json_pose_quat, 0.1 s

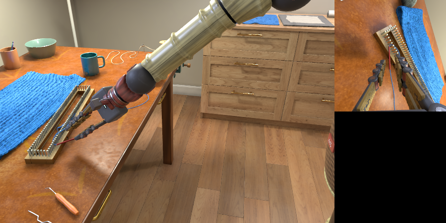R 938 89 65, 76 9 -65, 63 -35 69, 24. Camera 482 753 567, 21 -84 -50, -97 -24 -2
{"arm": {"position": [0.938, 0.089, 0.065], "rotation": [0.203, 0.734, 0.533, 0.368], "gripper": 0.024}}

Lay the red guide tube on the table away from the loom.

{"arm": {"position": [0.945, 0.089, 0.061], "rotation": [0.230, 0.729, 0.513, 0.391]}}
